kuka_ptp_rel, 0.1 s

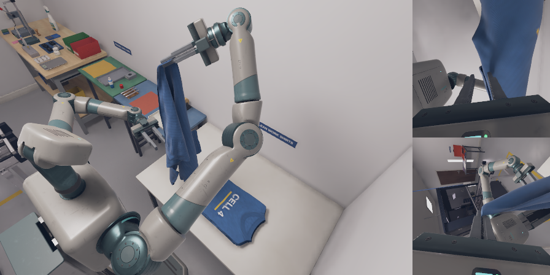R joints 108 7 -49 56 -32 104 62, 485 63 902, -64 63 -43, 8 -51 -86, 3. L joints 71 68 -89 121 -5 46 -105, 430 122 487, -17 -99 -1, 99 -17 0, 39. Torso joints 908. Base. Camera 68 -485 1276, 50 45 -74, 66 -75 0

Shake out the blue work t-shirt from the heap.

R: GRIP(0.0)
